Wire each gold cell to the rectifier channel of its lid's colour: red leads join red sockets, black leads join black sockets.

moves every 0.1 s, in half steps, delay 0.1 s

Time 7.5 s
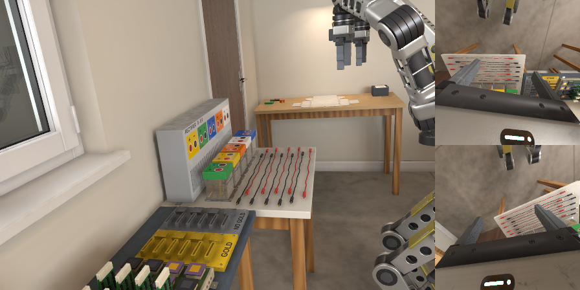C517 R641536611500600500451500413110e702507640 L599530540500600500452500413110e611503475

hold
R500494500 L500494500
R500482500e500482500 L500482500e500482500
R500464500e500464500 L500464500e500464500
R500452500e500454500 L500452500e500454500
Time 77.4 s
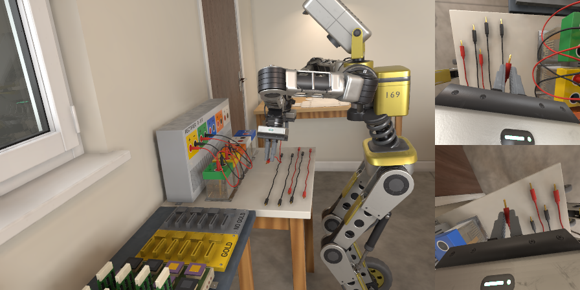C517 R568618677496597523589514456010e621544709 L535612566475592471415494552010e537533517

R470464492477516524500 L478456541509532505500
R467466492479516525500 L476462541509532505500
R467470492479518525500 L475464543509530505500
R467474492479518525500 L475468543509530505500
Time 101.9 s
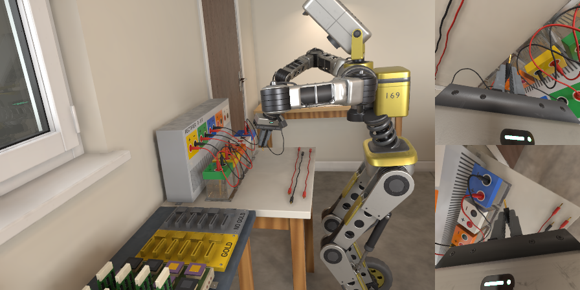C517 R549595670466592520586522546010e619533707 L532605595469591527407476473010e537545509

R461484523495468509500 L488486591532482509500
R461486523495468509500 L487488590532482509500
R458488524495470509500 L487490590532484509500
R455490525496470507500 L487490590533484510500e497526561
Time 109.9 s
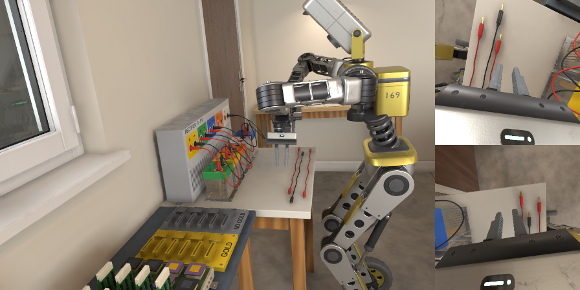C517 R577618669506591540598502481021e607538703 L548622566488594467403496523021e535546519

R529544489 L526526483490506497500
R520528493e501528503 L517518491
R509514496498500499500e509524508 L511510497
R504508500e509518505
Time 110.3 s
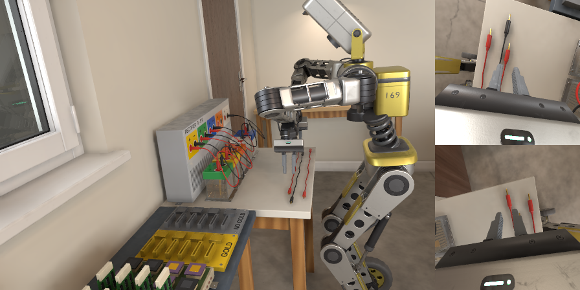C517 R584628666511590541596500472021e604544702 L554628562488591460404500528021e535549523

hold
hold
hold
hold
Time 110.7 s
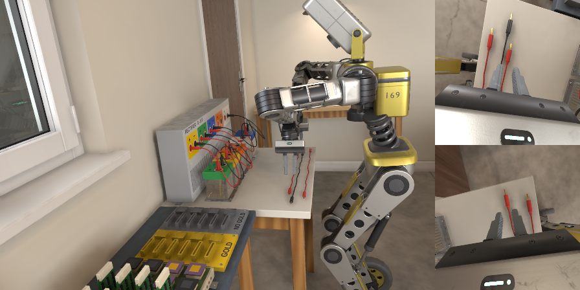C517 R584629666512591541596500472021e605547702 L555629562488591460404500528021e534550523

R508526521 L490526478
R514550543e540530519 L484552456
R514554543e543540518 L485556454
R510546531e530528513 L490544469
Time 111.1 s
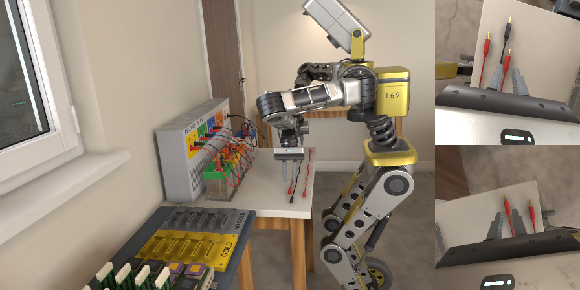C517 R586635672512591541596499472021e609550704 L552636556488591460404500528021e535552519

R504534516e510516503 L496528484
R501524505 L499516495
R500512500 L492506502499500502500
R500508500e504512500 L488504505
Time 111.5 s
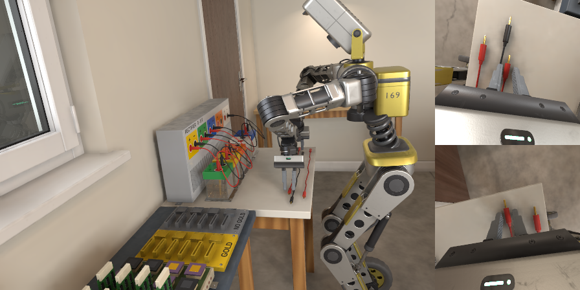C517 R587642675512591541596500472021e612554706 L551641553488591460404500528021e536555516

L491506504
L496508502
L500508500
hold
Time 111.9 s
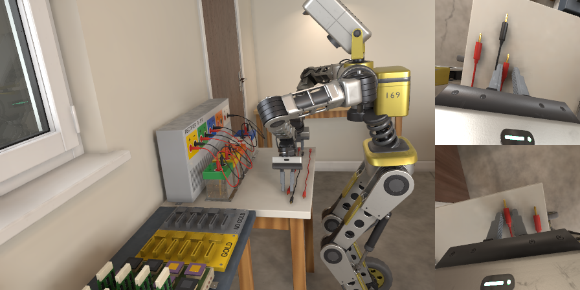C517 R587642675512590541596500472021e612556706 L550642553488590459404500528021e536556517

R500504500500500500479 L500504500501500498478
hold
L500504500500500500500
L501504498
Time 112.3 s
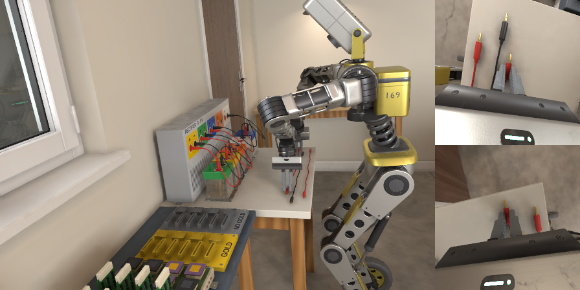C517 R587642675512590541596500472010e612556706 L550642553488591460404500528010e536556517

hold
hold
R496472500 L496482502
R487440502 L493456508e498470496
R477414503498492503500 L488434521510494503500e499454486
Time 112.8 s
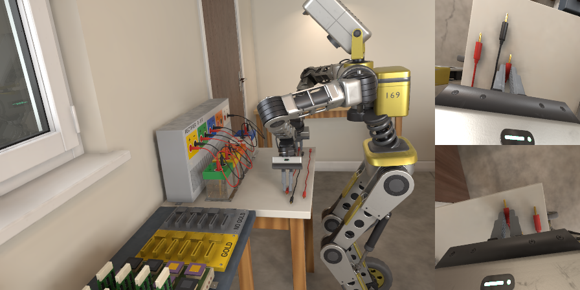C517 R587640675512590541596500472010e613555706 L549641554488591459404500528010e536555517

R471406502497482505500 L482426534519488507500e502452478
R463408499496474507500 L480428546526486506500
R459418499496470507500 L482436554530484508500
R457430498495470509500 L481444561532482509500
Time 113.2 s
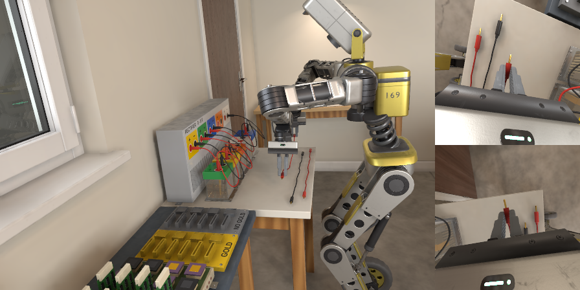C517 R581621675504592540599503483010e618546708 L546626560487594470403494521010e536546513

R455440497495470509500 L480452562532482509500
R454450496495470509500 L480458562532482509500
R453456498497470510500 L481462563532482509500
R453460498497468510500 L480466565532482509500
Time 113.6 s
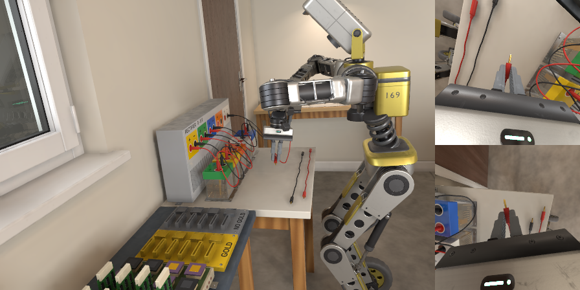C517 R571608674490593536599509506010e622541709 L542616573483598490402484506010e537542511

R454464496495468509500e512484503 L480470565532484509500
R454468496495470509500e511484502 L482474566532484509500
R453472498495470509500 L482476566532482509500
R453476498495470509500 L480478565532482509500e496504511
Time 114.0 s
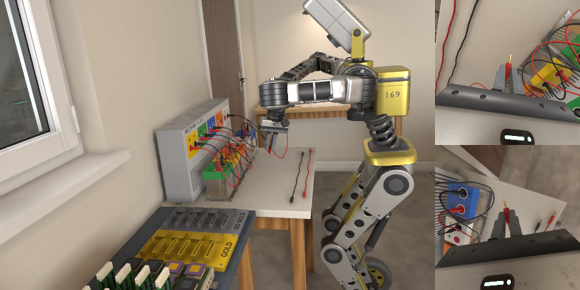C517 R560599674475593528594517530010e624537709 L538608589475596513404477486010e536542513

R450476498495470509500 L478480566532484509500e496504519
R450480498495468509500 L478482566532484509500
R450482498495468509500 L480484565532482509500
R450484498497470510500 L480486565533482510500
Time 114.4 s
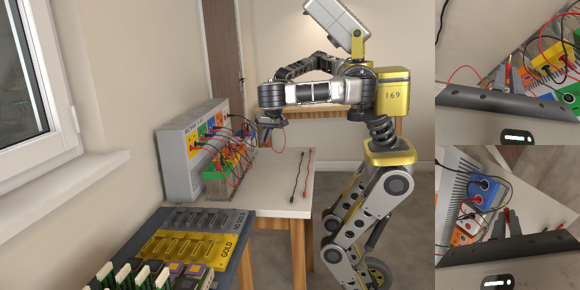C517 R551595673465592519585522548010e625537709 L534605601468590528407476471010e536543516

R450486498497470510500 L478488566533482510500
R447488499495470509500 L476490565532482509500
R444488500495470509500 L476490565532484509500
R444490500495468509500 L477492563532484509500
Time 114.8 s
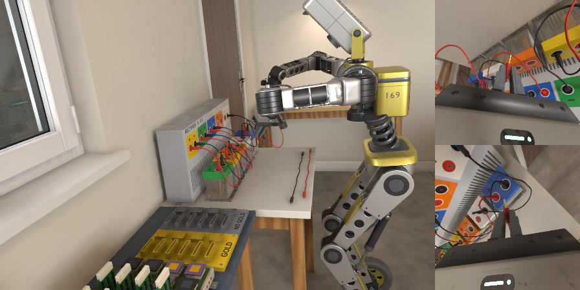C517 R540592673456590507571529564010e624537709 L529602615457579543414479453010e535549522

R444492500495468509500 L475494562532482509500e500536535
R442496501495470509500 L473498561532482509500e502536536
R438498503495470509500 L471500562532482509500
R434500505495468509500e467504490 L467504557532484509500
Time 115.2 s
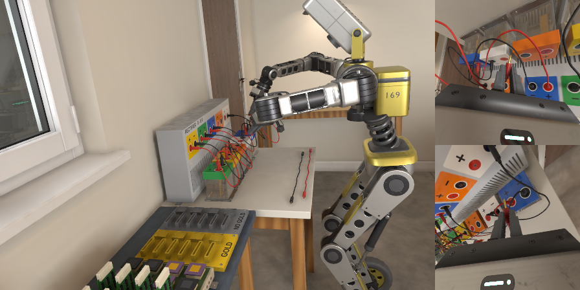C517 R526590673451587491550536579010e618539708 L523601630445563555423487437010e535559532

R431502506494468510500e461506487 L466506554532484509500
R435506508497472510500 L465510544529484510500
R441508509498478508500 L468512535523488509500
R454506510500486504500 L473510522514492504500
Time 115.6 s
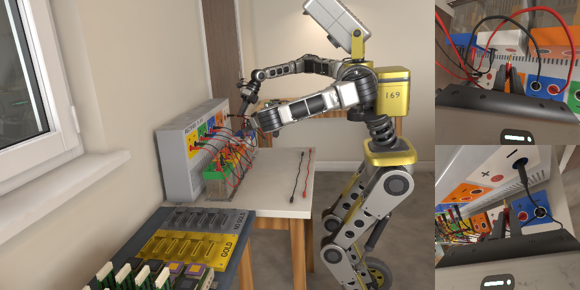C517 R514591675449583479532541585010e611540705 L516602640435548559431497428010e537567538

R470506508 L481508512506496501500
R484502504 L490506506
R492502502 L495504501
R497500501
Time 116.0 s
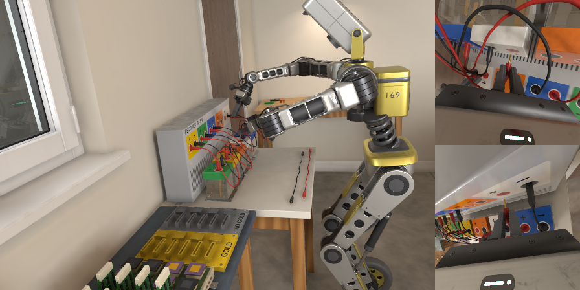C517 R506592676449582475526542587010e605542703 L512604644432543560434500425010e539571540

hold
hold
R495502501 L498504499
R488502505 L498508499
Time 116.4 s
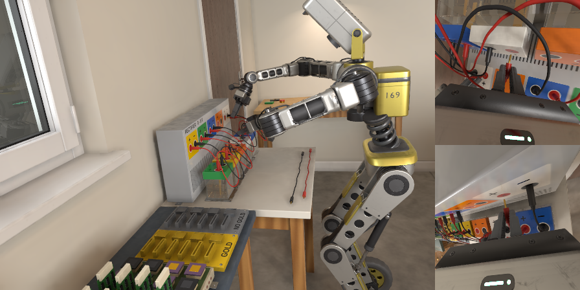C517 R506592677449582475526542587010e605542702 L512604644432543560434500425010e539571540

R486502504 L499512497
R488500505 L501512498
R486500504 L500514500
R484500504 L500516500e502502501
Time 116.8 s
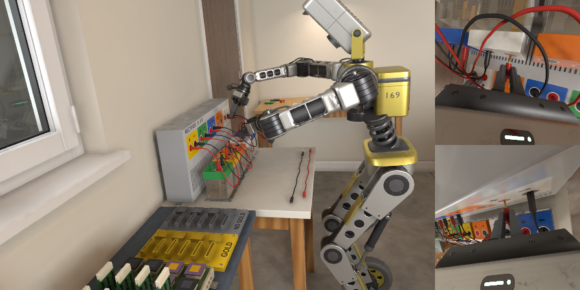C517 R503592677449582475526542587010e603543701 L512606643432542560434500425010e539572540

L500514500500500500500
R492500502499500502500
hold
hold
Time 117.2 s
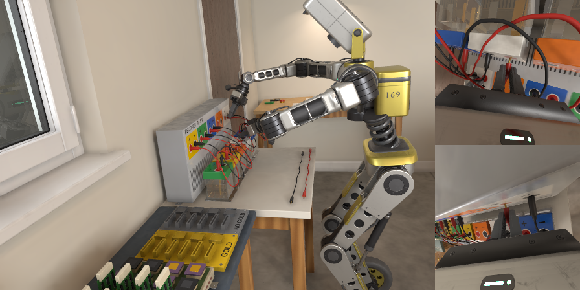C517 R502592678449582475526542587010e601543700 L512607643432542560434500425010e539573540

R484500504 L498522499
R473500507 L500536500
R467500509 L500540500
R466500510 L500542500
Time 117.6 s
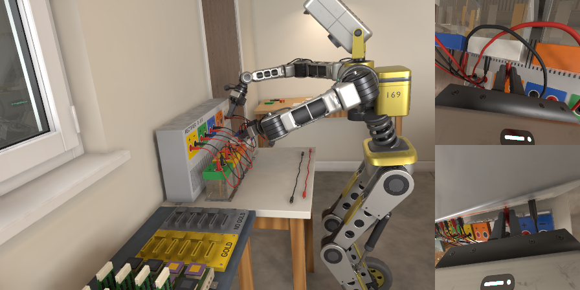C517 R500592678450583475526542587010e599544699 L512609643431540560434500425010e540574540

R473500507 L499542502
R477498507 L500532500
R491498504 L500516500
R503498499 L500500500e491480499
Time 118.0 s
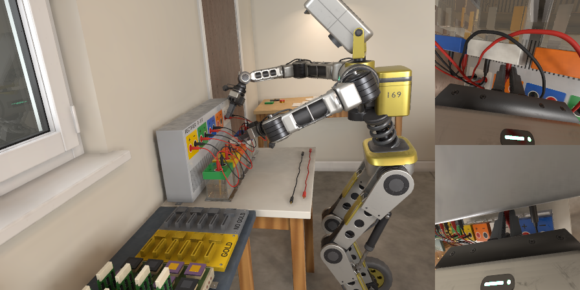C517 R499592678451583474526542587010e597544698 L512610643431539561434499425010e541576540

R505498499 L500496500e492482502
R505498499e507490504
Re502490501 L498494499
hold
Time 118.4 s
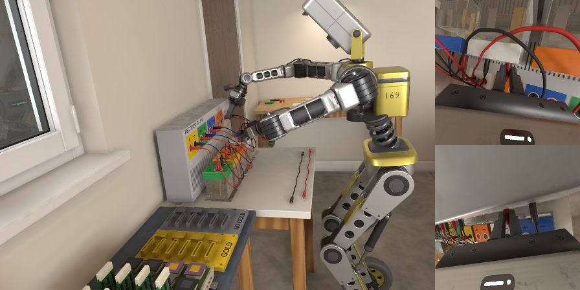C517 R499592678448582475525543587010e599543699 L512610643432543560434500425010e539574540

R505498499500500500512 L500494500500500500511
hold
L500496500
hold
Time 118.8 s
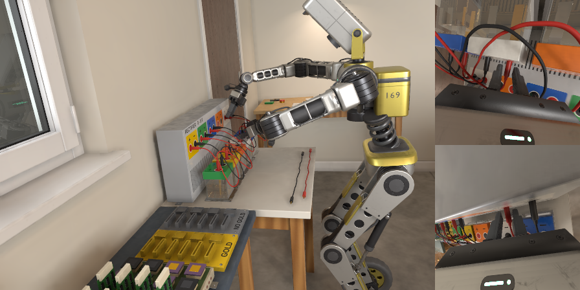C517 R500592678448582475525542587022e600543700 L512609643432542560434500425021e539573540

R503500499 L502502497
R518486501 L516494484
R534472501501502498500 L528484468498500499500
R554464499502510497500 L540478444489506498500
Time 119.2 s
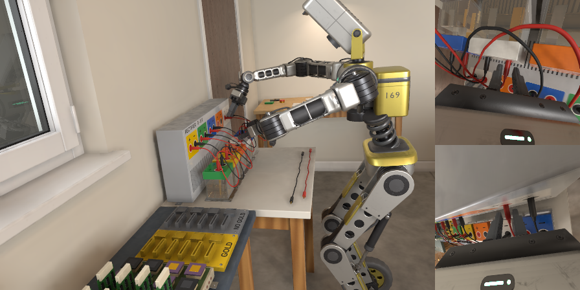C517 R502590678448582475526542587022e602542700 L514609641432543560434500425021e539573539

R570466495503518495500 L545478424480512495500e485458435
R573474490504526493500 L542482416473514491500e485446431
R566484486503530490500 L535488416468516491500e490444434
R559494483503532490500 L528496421468518491500e496446440
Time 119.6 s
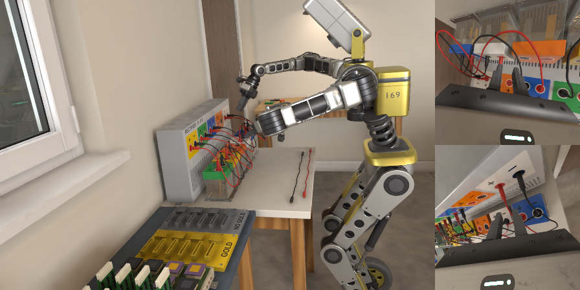C517 R517584677449584485540539583022e613537706 L523604626439554558428492431021e537566527

R556498484503532490500 L524500424468518491500e499444442
R554502483505532491500 L522502427467518490500
R552508479506530490500 L519504428467518490500
R550512478504530489500 L517506429467518490500
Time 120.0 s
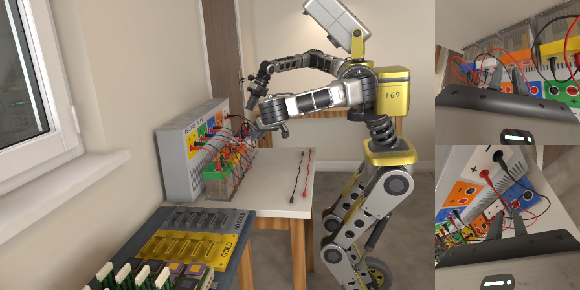C517 R528584673452588500560533572022e618534707 L528604609451571551418483445021e536555514

R550514478503532490500 L517508429467518490500
R549514480505532491500 L515508430467518490500
R547518479505532491500 L513508434467518490500e512462472
R546520476503532490500e480486491 L513510434468518491500e515466474
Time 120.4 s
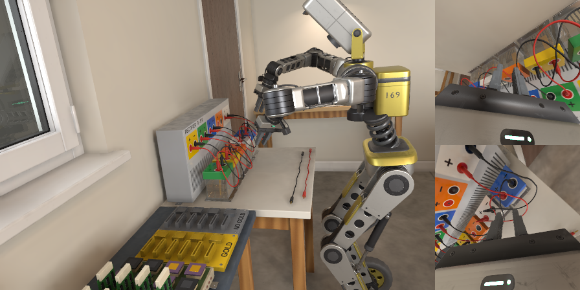C517 R539586669459591513577527558022e618532707 L531605594462585538411477461021e539546505

R546522476503532490500 L515512435468518491500
R546524476505532491500 L515514435467518490500
R547528479505532491500 L514516436467518490500
R547530479505530491500 L514516436468518491500
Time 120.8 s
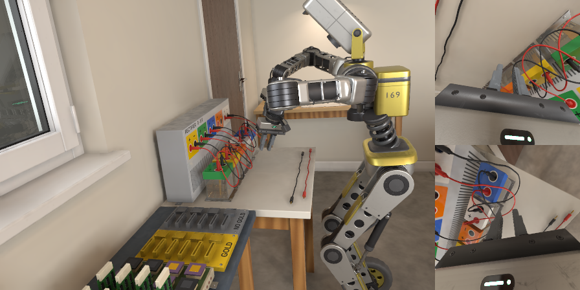C517 R549591663469592524590520538022e613530704 L534608580473594521405477479021e541541499

R546532476503530490500 L514516436468518491500
R547536475503532490500 L516520437467516492500
R547538475505532491500e459502478 L517522440467516492500
R549542476505532491500e457506475 L519522439467518490500
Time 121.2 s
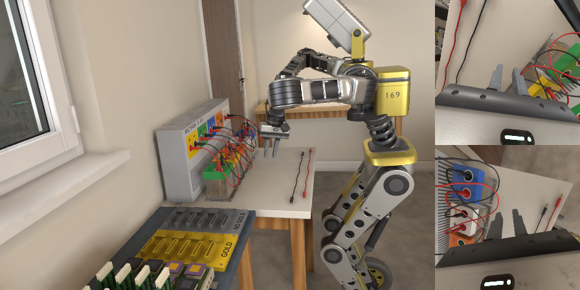C517 R559599658482593533598513517022e606531701 L537612567480598501402480497021e543539497

R549544476505532491500 L519524439467518490500
R552550475503532490500 L522528443468518491500
R554556476503532490500 L526532444468518491500e494504515
R556564475505532491500 L530536446468518491500e491508520
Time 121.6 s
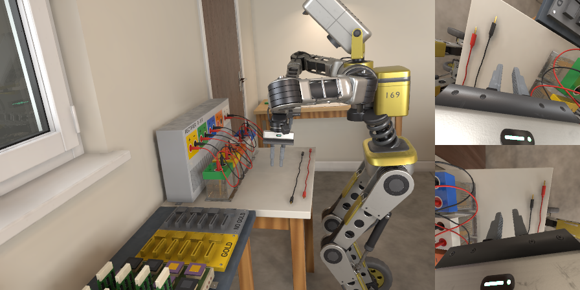C517 R570609653497592538600506494022e597534696 L542617554486597480402489514021e542540497

R557568473505530491500 L534538450468516491500e487516527
R553568478504524493500 L535538460474514494500e486522529
R542562483501518494500 L533536471480510495500e487520527
R530546488499510497500 L526528483490506497500
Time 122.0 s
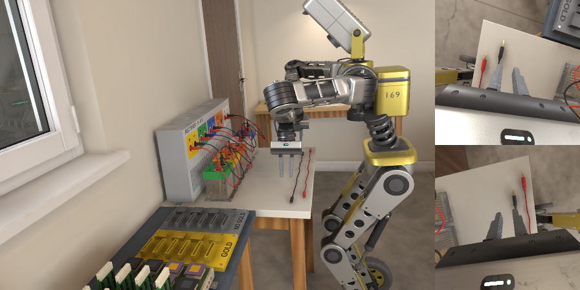C517 R581623648510591541597501475022e589543691 L549625545488592462404498527021e540542502

R520528493500504500500 L518516492
R509514496 L509508496500500500500
R504506498 L505504499
R500502500
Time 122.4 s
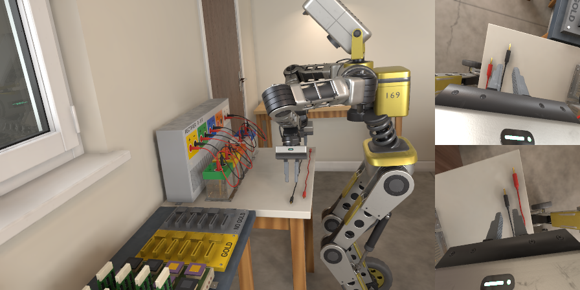C517 R585628647511591541596501472022e587549689 L552629543488591460404500528021e539545504

L500500500
hold
hold
R506526525500502500500 L494526478500502500500
R512550547 L489550459500504500500
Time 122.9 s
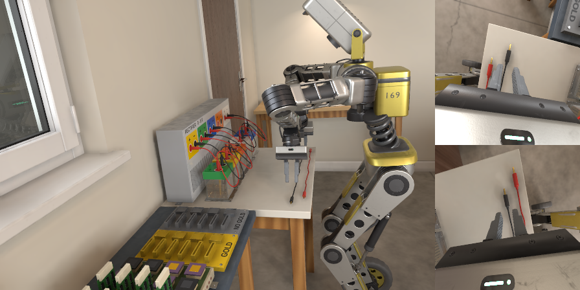C517 R585629647511591541596501472022e587549689 L552629543488591460404500529021e539545504

R513556545499502497500 L490556457e525552450
R508544530 L492546470e526558455
R505534515 L495536481
R503524506e507518504 L497524494
